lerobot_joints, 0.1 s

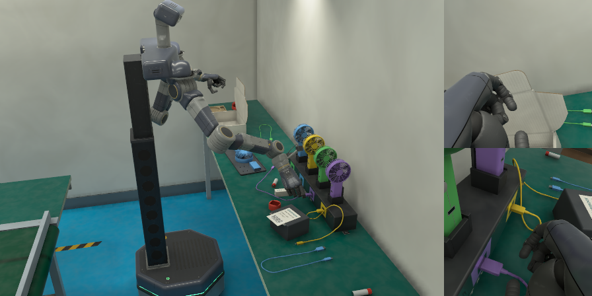R joints 58 57 -105 64 16 -65 138, 553 -457 47, 41 -1 -91, -3 -100 0, 18, tips 18 23 107, 17 70 108, 6 43 74, -10 41 63, -22 40 58. L joints -26 -20 80 137 54 -75 -4, 352 349 305, 44 -16 -88, -86 -34 -37, 17, tips 17 -25 106, 17 -70 108, 6 -44 74, -10 -40 66, -22 -39 59. Torso joints 693. Base. Camera -79 -1961 1051, 16 89 -43, 98 -20 -4
{"right_j1.pos": 57.8, "right_j2.pos": 57.0, "right_j3.pos": -104.9, "right_j4.pos": 63.8, "right_j5.pos": 16.1, "right_j6.pos": -64.5, "right_j7.pos": 138.1, "right_grip.pos": 19, "right_thumb_x.pos": 18.0, "right_thumb_y.pos": 23.4, "right_thumb_z.pos": 106.8, "right_index_x.pos": 17.1, "right_index_y.pos": 69.7, "right_index_z.pos": 107.6, "right_middle_x.pos": 6.5, "right_middle_y.pos": 43.4, "right_middle_z.pos": 73.8, "right_ring_x.pos": -10.3, "right_ring_y.pos": 41.1, "right_ring_z.pos": 63.4, "right_little_x.pos": -21.9, "right_little_y.pos": 39.9, "right_little_z.pos": 58.0, "left_j1.pos": -26.3, "left_j2.pos": -20.4, "left_j3.pos": 80.4, "left_j4.pos": 137.3, "left_j5.pos": 54.1, "left_j6.pos": -74.8, "left_j7.pos": -3.9, "left_grip.pos": 18, "left_thumb_x.pos": 16.6, "left_thumb_y.pos": -24.6, "left_thumb_z.pos": 106.2, "left_index_x.pos": 16.9, "left_index_y.pos": -69.6, "left_index_z.pos": 108.1, "left_middle_x.pos": 6.4, "left_middle_y.pos": -43.5, "left_middle_z.pos": 74.2, "left_ring_x.pos": -10.3, "left_ring_y.pos": -40.4, "left_ring_z.pos": 66.0, "left_little_x.pos": -21.7, "left_little_y.pos": -39.5, "left_little_z.pos": 59.2, "t1.pos": 693.0, "forward.pos": 0.0, "left.pos": 0.0, "turn_left.pos": 0.0}

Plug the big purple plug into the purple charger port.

{"right_j1.pos": 60.4, "right_j2.pos": 58.3, "right_j3.pos": -106.8, "right_j4.pos": 67.9, "right_j5.pos": 16.6, "right_j6.pos": -66.3, "right_j7.pos": 138.8, "right_grip.pos": 17, "right_thumb_x.pos": 17.4, "right_thumb_y.pos": 24.9, "right_thumb_z.pos": 106.5, "right_index_x.pos": 17.2, "right_index_y.pos": 69.4, "right_index_z.pos": 107.6, "right_middle_x.pos": 6.5, "right_middle_y.pos": 43.4, "right_middle_z.pos": 74.0, "right_ring_x.pos": -10.3, "right_ring_y.pos": 41.1, "right_ring_z.pos": 65.3, "right_little_x.pos": -20.9, "right_little_y.pos": 39.9, "right_little_z.pos": 58.9, "left_j1.pos": -26.7, "left_j2.pos": -20.2, "left_j3.pos": 80.8, "left_j4.pos": 137.3, "left_j5.pos": 53.9, "left_j6.pos": -74.9, "left_j7.pos": -3.8, "left_grip.pos": 18, "left_thumb_x.pos": 16.3, "left_thumb_y.pos": -24.3, "left_thumb_z.pos": 106.4, "left_index_x.pos": 16.8, "left_index_y.pos": -70.0, "left_index_z.pos": 108.2, "left_middle_x.pos": 6.4, "left_middle_y.pos": -43.5, "left_middle_z.pos": 74.3, "left_ring_x.pos": -10.3, "left_ring_y.pos": -40.3, "left_ring_z.pos": 65.3, "left_little_x.pos": -21.5, "left_little_y.pos": -39.5, "left_little_z.pos": 59.2, "t1.pos": 692.6, "forward.pos": 0.0, "left.pos": 0.0, "turn_left.pos": 0.0}
